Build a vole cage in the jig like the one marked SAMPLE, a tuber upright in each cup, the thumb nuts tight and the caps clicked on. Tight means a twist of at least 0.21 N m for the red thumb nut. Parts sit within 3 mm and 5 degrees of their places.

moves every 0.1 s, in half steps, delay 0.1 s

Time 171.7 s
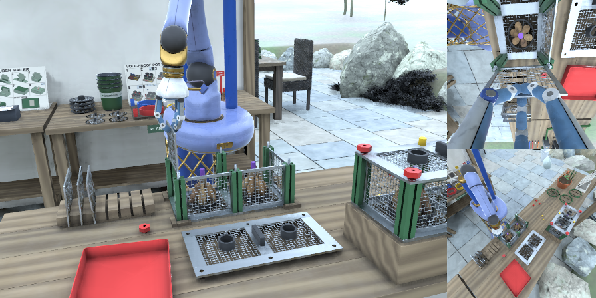C519 R461580531491600498470496405001t500492646i506502646m490506647e472474601

R500512502
hold
hold
hold
R500522498500502500500
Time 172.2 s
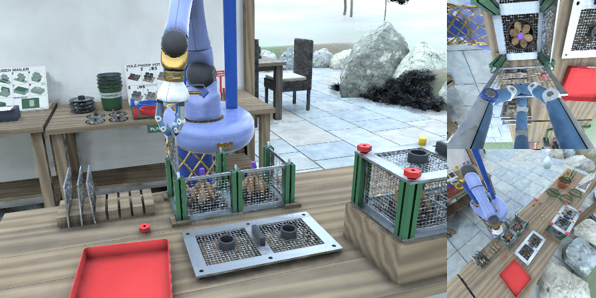C519 R461582531491600498470495405001t500492646i506502646m490506647e472475600

R500548498
R500566498
R500572500
R500578502e483522453
R500576500
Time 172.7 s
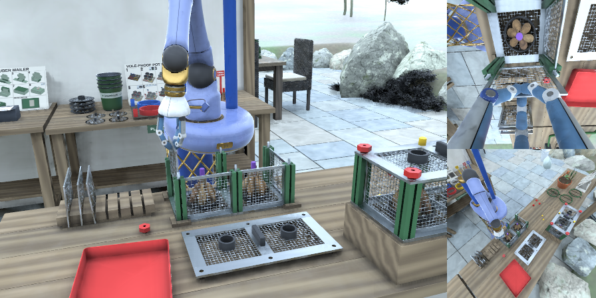C519 R461595531491600498469496405001t500492646i506502646m490506647e470478592

R500564500
R500552500
R500540500
R500530500
R500516500
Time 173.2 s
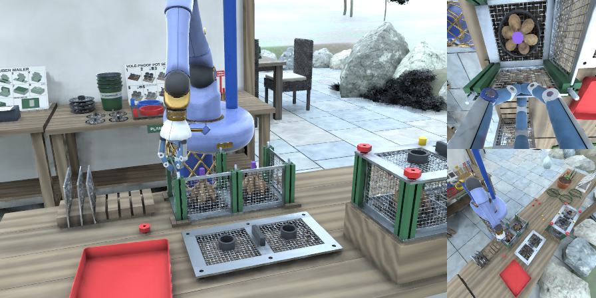C519 R461611531491600498469496405001t500492646i506502646m490506647e468484581

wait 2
R500502500t500505498i494497497m507495496
Rt500499500i499500500m500499500
Ri501500500m499500500
Rt500498500i501501500m499501500
Rt500498499i502501499m499501499
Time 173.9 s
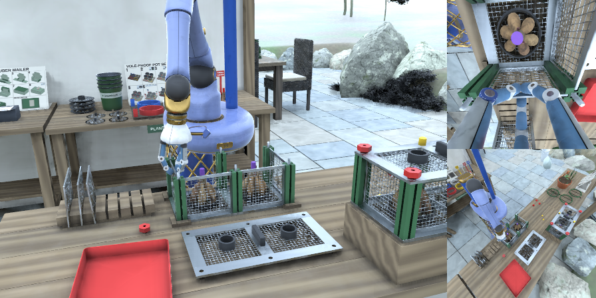C519 R461613531491600498469495405004t500491646i508502646m488507647e468485580

Rt500497500i502502500m498501500
Rt500494500i507505500m495503499
Rt500494501i506506501m496502500
Rm499501500
hold
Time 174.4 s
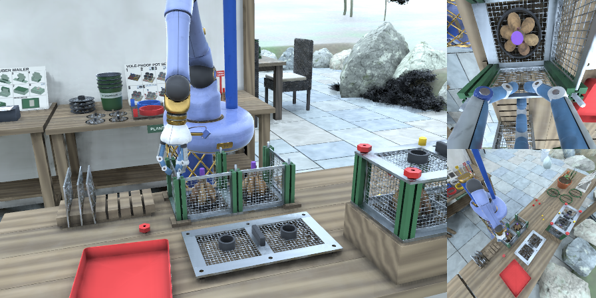C519 R461613531491600498469495405017t500484646i514507646m484509647e468485580

Rm501499500
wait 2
R496474498
R484450498
R451446495
R417456492
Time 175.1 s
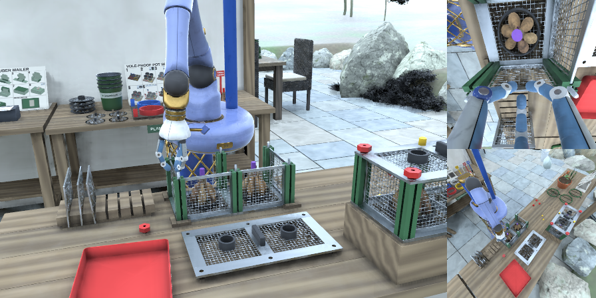C519 R460608531491600498469495405018t500483647i515508647m485509647e468482583

R398466488
R394470488
R392472488
R392474488500500500500
R392476488
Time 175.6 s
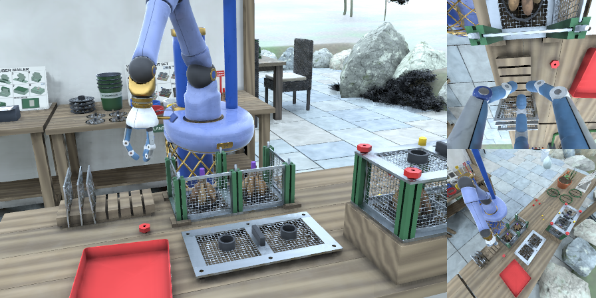C519 R435599528492600498469495405018t500483647i515509647m485509647e458482587

R392478488
R392480488500498502500
R396484488
R413492490e453526492
R433500492
